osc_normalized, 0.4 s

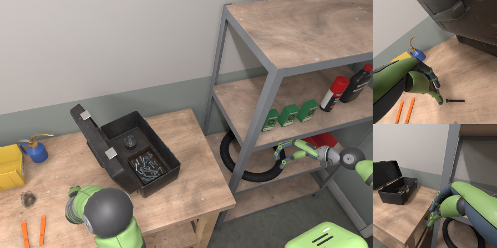R 431 -385 1161, 17 49 -86, 96 9 25, 21, tips 15 23 147, 23 59 143, 6 59 143. L 612 387 966, 10 3 -99, -98 -19 -11, 22, tips 15 -22 147, 23 -59 144, 6 -59 143. Camera 21 234 2094, 58 -28 -76, -36 -93 6

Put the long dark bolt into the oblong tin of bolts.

[0.001, 0.011, 0.000, 0.000, 0.000, 0.000, 0.64, 0.000, 0.000, 0.000, 0.000, 0.000, 0.000, 0.000, 0.000, 0.000, -0.009, 0.007, 0.002, 0.000, 0.000, 0.000, 0.63, 0.000, 0.000, 0.000, 0.000, 0.000, 0.000, 0.000, 0.000, 0.000]
